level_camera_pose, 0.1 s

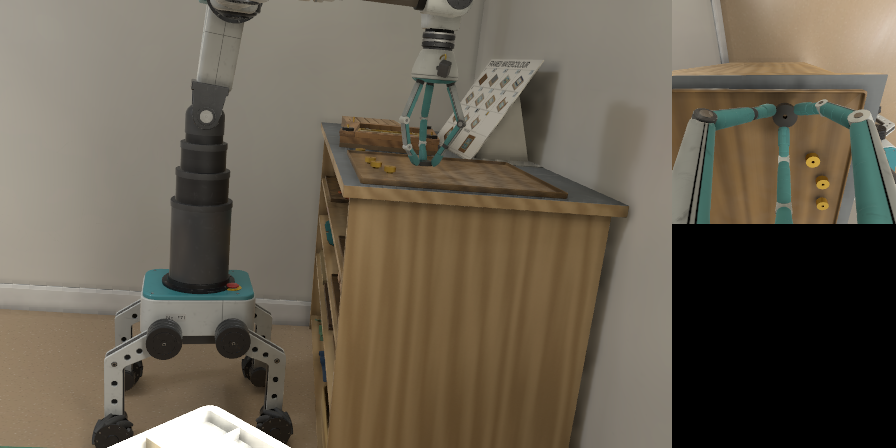R 184 164 1263, 0 100 0, -89 0 46, 25, tips 0 -18 199, 17 11 199, -16 9 199. Base. Camera 1016, 2 23 97, 100 -8 0
R546541566500600500411500546025t500500500i500500500m500500500 B500500500

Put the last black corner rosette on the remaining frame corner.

R545533568500600500411500546010t500513496i482489493m516491494
